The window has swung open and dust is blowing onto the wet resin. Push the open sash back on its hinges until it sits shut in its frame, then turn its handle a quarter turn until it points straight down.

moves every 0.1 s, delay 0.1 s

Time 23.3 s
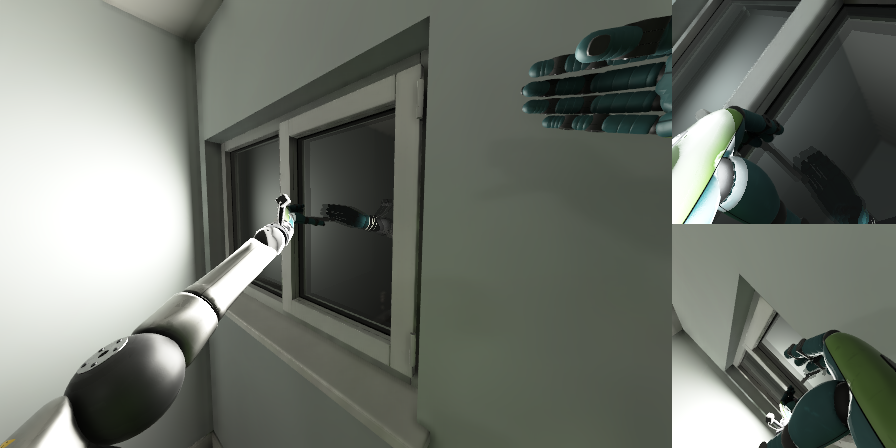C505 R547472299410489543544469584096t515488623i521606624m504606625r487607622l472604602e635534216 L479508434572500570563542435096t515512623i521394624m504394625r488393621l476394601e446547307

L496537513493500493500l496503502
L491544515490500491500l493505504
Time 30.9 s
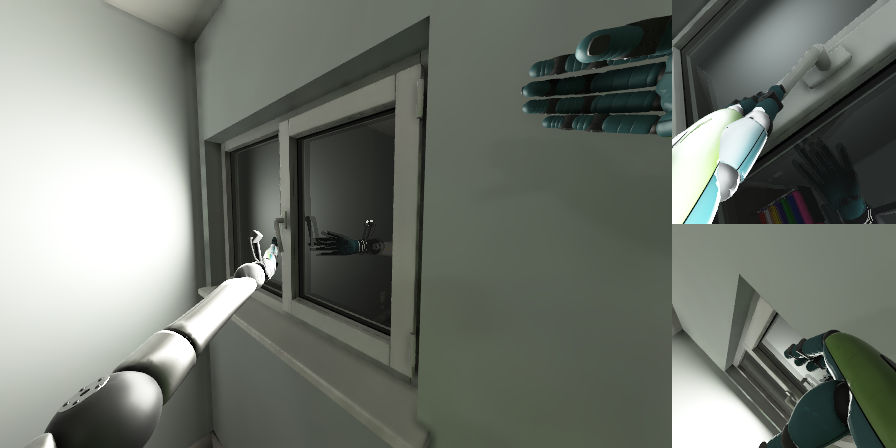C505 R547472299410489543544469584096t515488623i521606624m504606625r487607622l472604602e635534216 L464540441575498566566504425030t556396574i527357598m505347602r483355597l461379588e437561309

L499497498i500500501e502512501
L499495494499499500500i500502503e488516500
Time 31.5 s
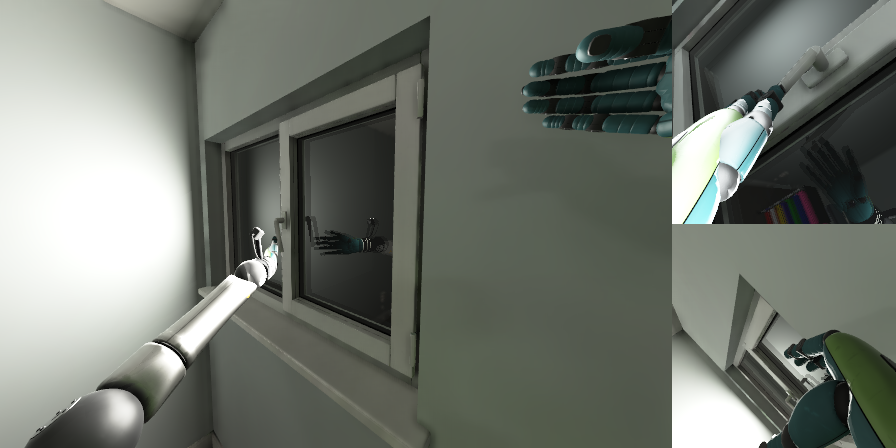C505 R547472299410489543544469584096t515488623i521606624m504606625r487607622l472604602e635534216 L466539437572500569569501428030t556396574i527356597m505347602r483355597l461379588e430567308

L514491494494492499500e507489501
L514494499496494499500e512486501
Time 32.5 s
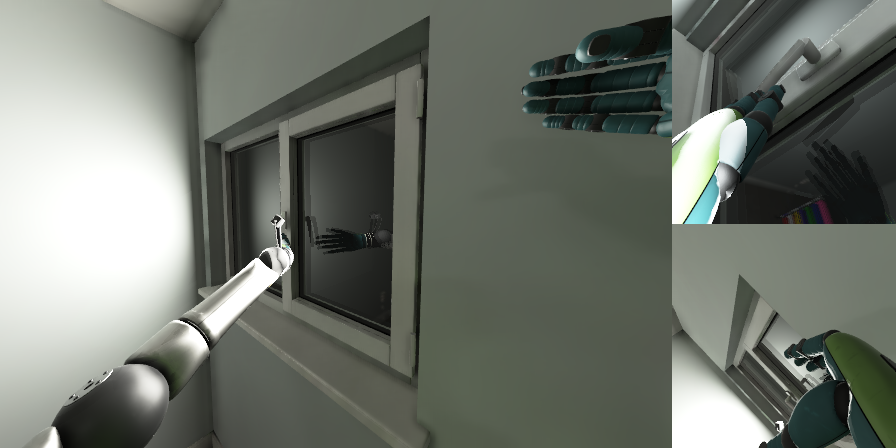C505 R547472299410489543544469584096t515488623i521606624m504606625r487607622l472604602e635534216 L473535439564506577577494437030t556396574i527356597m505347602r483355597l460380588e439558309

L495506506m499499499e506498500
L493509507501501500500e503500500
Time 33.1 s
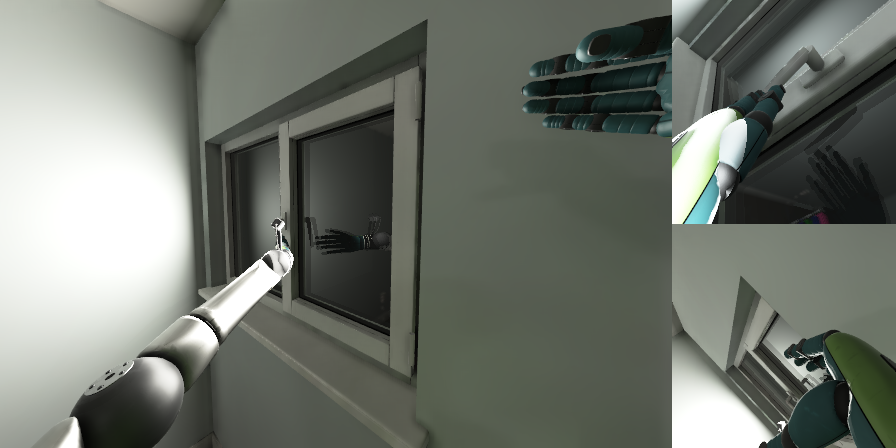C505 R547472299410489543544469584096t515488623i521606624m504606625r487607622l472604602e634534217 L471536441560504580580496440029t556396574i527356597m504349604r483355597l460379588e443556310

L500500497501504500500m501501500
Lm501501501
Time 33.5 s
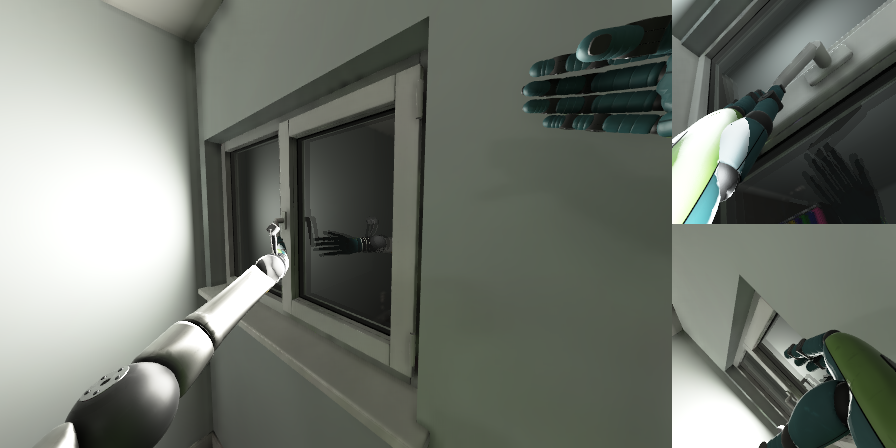C505 R547472299410489543544469584096t515488623i521606624m504606625r487607622l472604602e635534216 L469539442563503577577497437030t556396574i527356596m504346601r483355597l460379588e442558309

L503499493
L502501489500501502500m500501501l500501501
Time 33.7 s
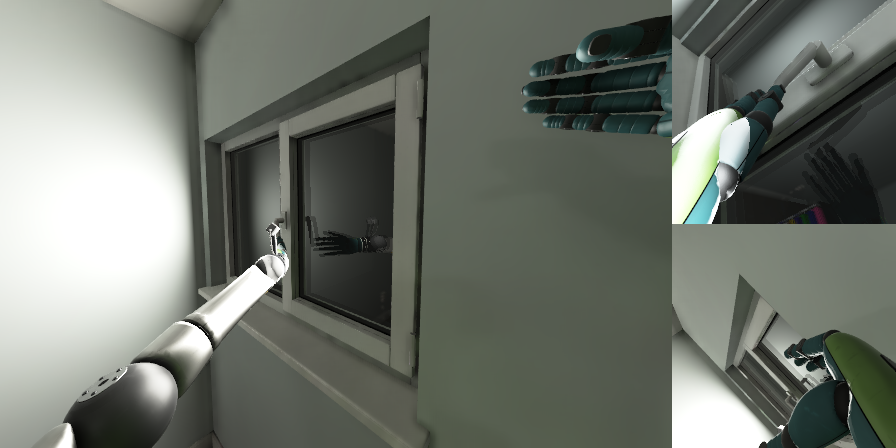C505 R547472299410489543544469584096t515488623i521606624m504606625r487607622l472604602e635534216 L469539442564503577577497436030t556396574i527356596m505346601r483355597l460379588e441558309

L501504488500502507500l500498497
L501507489499503512500
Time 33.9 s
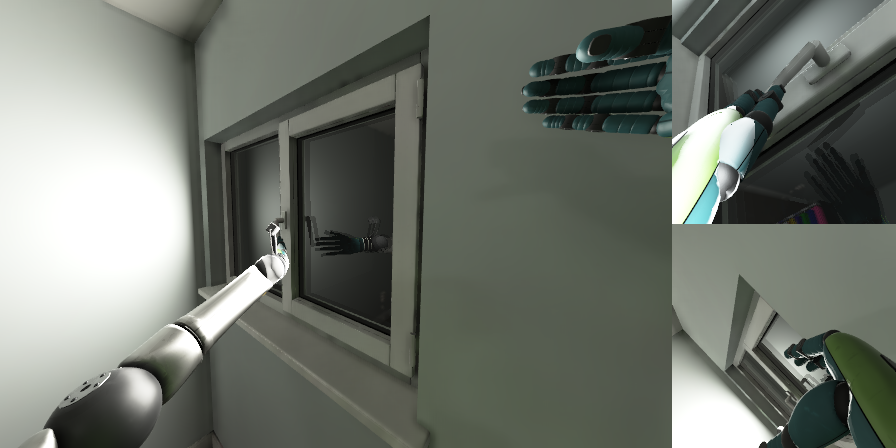C505 R547472299410489543544469584096t515488623i521606624m504606625r487607622l472604602e635534216 L470539440564503577577497436030t556396574i526357597m505346601r483355597l460379588e435560308

L500509490499504516500
L499510491499504517500
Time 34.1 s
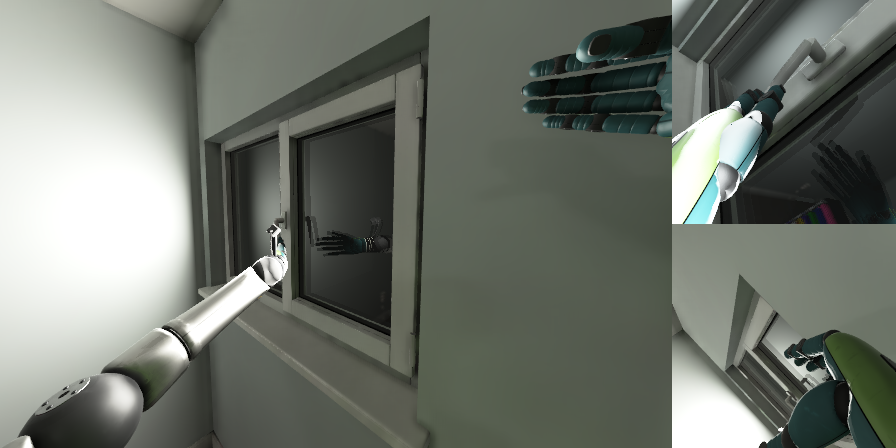C505 R547472299410489543544469584096t515488623i521606624m504606625r487607622l472604602e635534216 L470541437565510576576504435029t556396574i526357596m505347602r483355597l461380589e430561308

L499510491499504518500
L499510492499505518500
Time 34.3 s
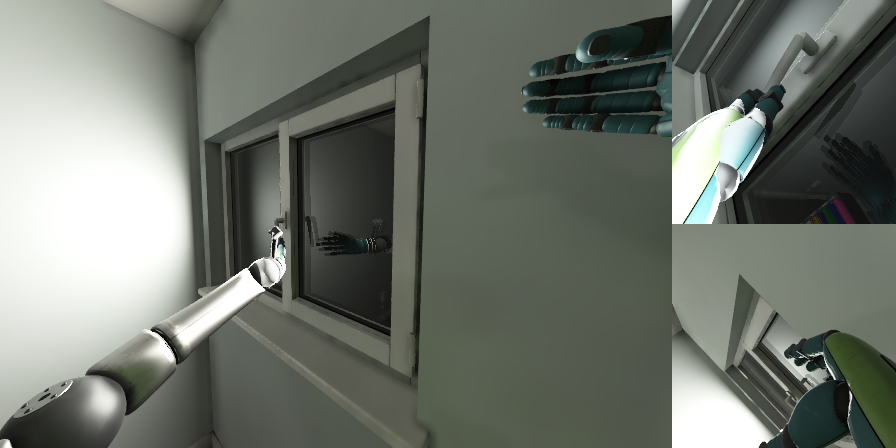C505 R547472299410489543544469584096t515488623i521606624m504606625r487607622l472604602e635534216 L470543435565519574573513433029t556396574i526357596m505347602r483355597l461379588e426561307

L497509493499505518500e486489495
L496509494499504518500
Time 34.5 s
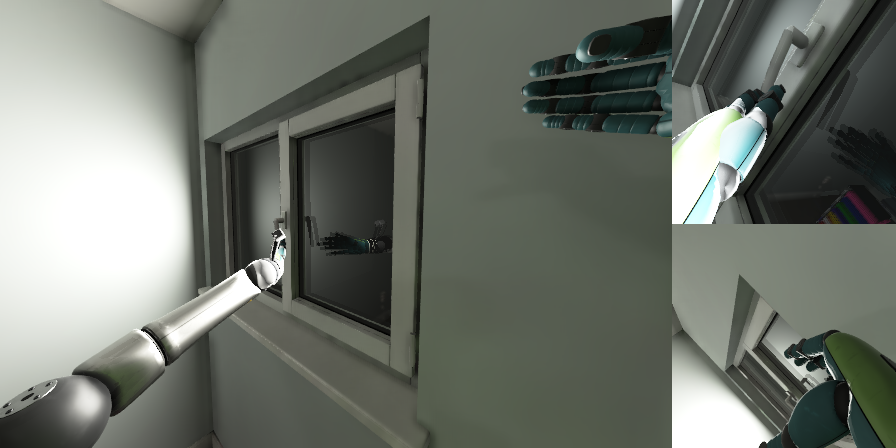C505 R547472299410489543544469584096t515488623i521606624m504606625r487607622l472604602e635534216 L469546433564528571568523430029t556396574i526357596m505347602r483355597l461379588e422560306

L495508495499504518500
L495508496499504518500
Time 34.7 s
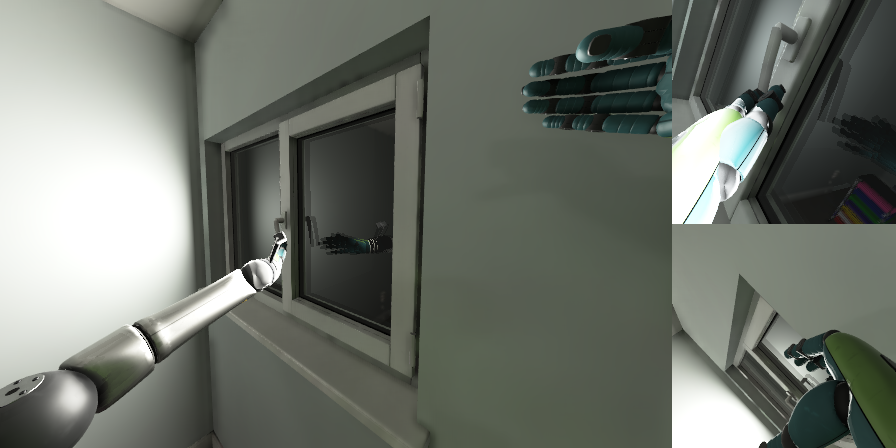C505 R547472299410489543544469584096t515488623i521606624m504606625r487607622l472604602e635534216 L469548431562537569562531428029t556396574i526357596m505347602r483355597l461379588e420557305

L494507497499504518500
L494507497499504518500
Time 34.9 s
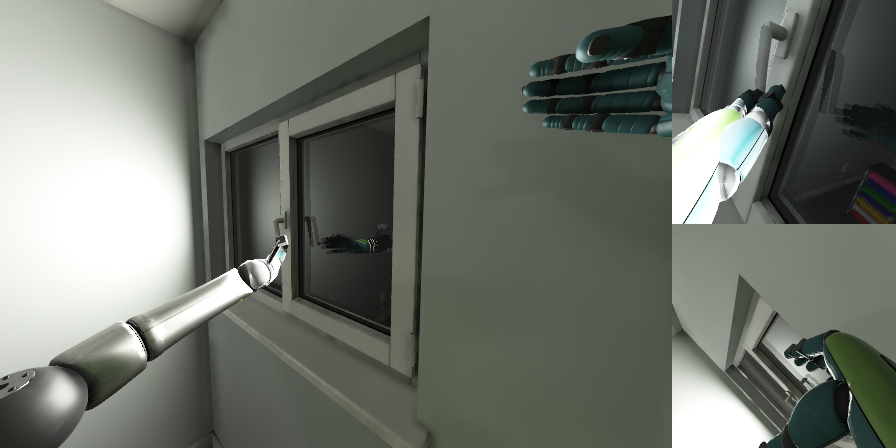C505 R547472299410489543544469584096t515488623i521606624m504606625r487607622l472604602e635534216 L467550431558546567555539426029t556396574i526357596m505347602r483355597l461379588e418555304

L493507498499504518500
L492506499499504518500
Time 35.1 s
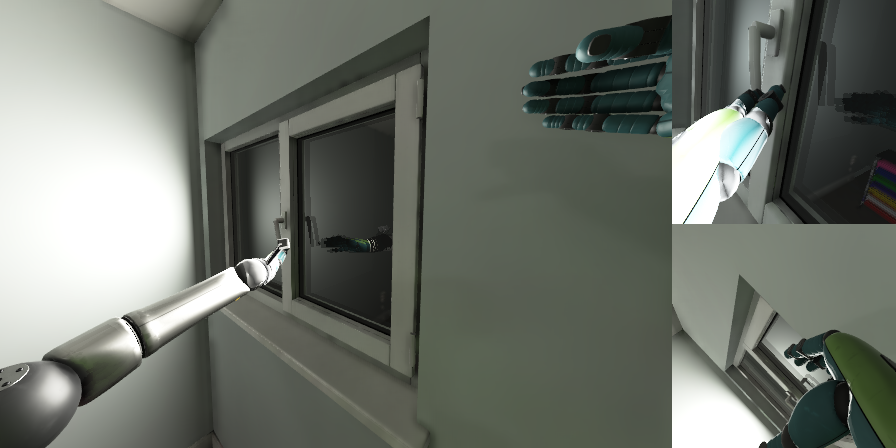C505 R547472299410489543544469584096t515488623i521606624m504606625r487607622l472604602e635534216 L466552430554554565547545424029t556396574i526357596m505347602r483355597l461379588e417553303

L491506500499504518500
L492505500499504518500
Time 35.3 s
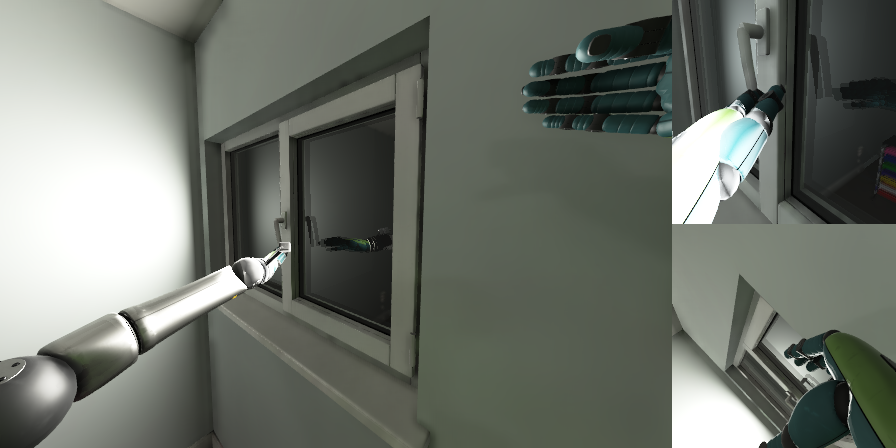C505 R547472299410489543544469584096t515488623i521606624m504606625r487607622l472604602e635534216 L464554430548561563538550422029t556396574i526357596m505347602r483355597l461379588e417551303

L492505501499504518500
L491504501500504518500
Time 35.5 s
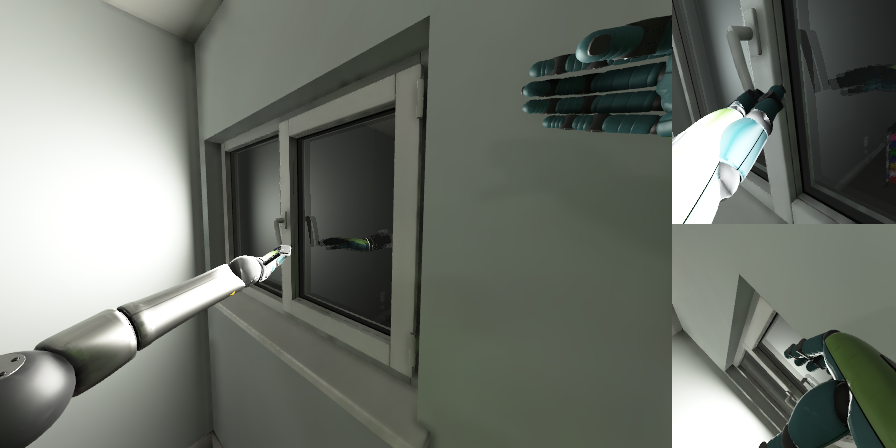C505 R547472299410489543544469584096t515488623i521606624m504606625r487607622l472604602e635534216 L462555430543566562531554421029t556396574i526357596m505347602r483355597l461379588e417550303

L490503502500504518500
L491502503499503516500
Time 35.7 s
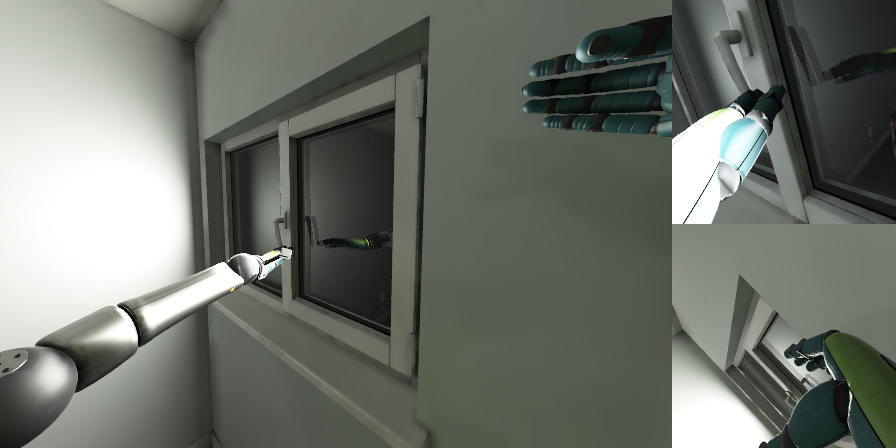C505 R547472299410489543544469584096t515488623i521606624m504606625r487607622l472604602e635534216 L460556430535572560521557420029t556396574i526357596m505347602r483355597l461379588e418549303

L495502504499502512500l500501501
L498502505500502508500l499498497
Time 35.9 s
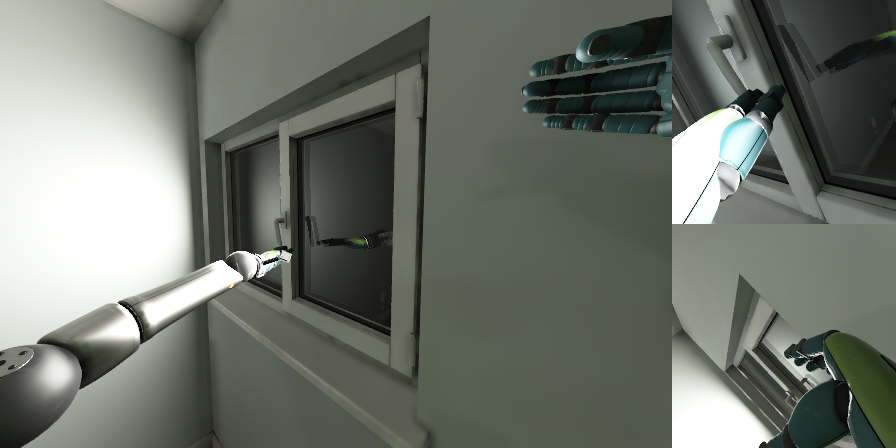C505 R547472299410489543544469584096t515488623i521606624m504606625r487607622l472604602e635534216 L457557430525577559509559420029t556396574i526357596m505347602r483355597l461379588e419548303

L499501508
L501501509500500501500
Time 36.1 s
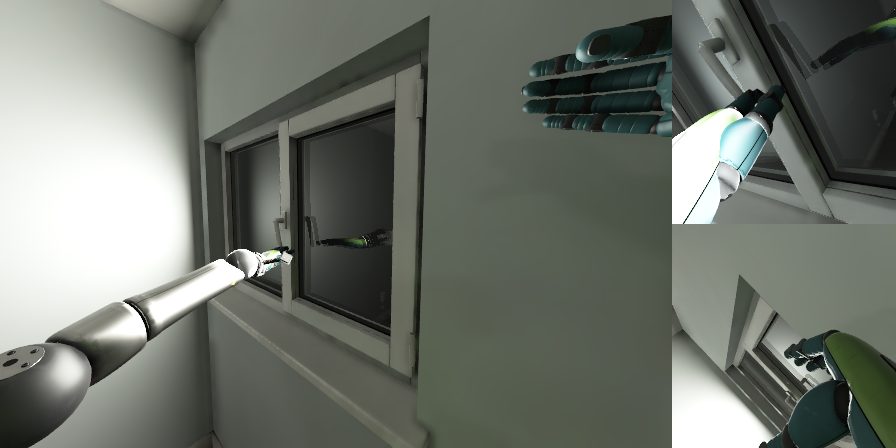C505 R547472299410489543544469584096t515488623i521606624m504606625r487607622l472604602e635534216 L456557431522578558505559419029t556396574i526357596m505347602r483355597l461380589e421548304

L501501508
L499501506
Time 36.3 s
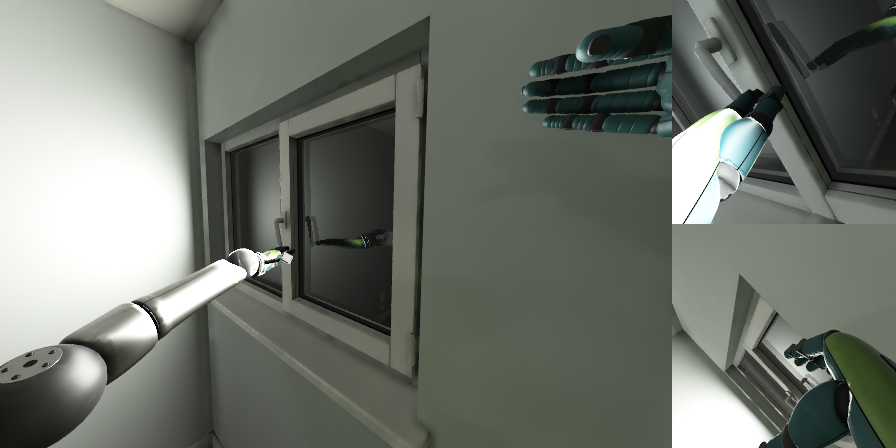C505 R547472299410489543544469584096t515488623i521606624m504606625r487607622l472604602e635534216 L456558433521579558503559419029t556396574i526357596m505347602r483355597l460379588e425550305

L495502504500499500500
L491504503
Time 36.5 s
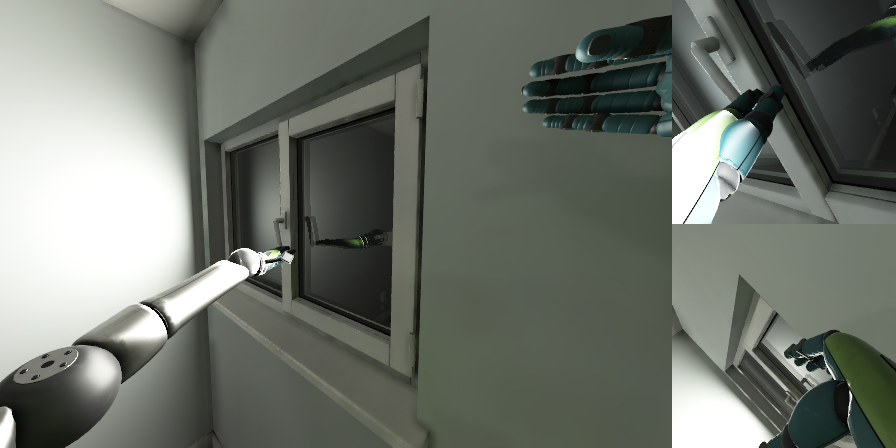C505 R547472299410489543544469584096t515488623i521606624m504606625r487607622l472604602e635534216 L456558435521579558504559419029t556396574i526357596m505347602r483355597l460379588e428551306

L487505504501498501500m497500500
L484506506501497502500m496500500
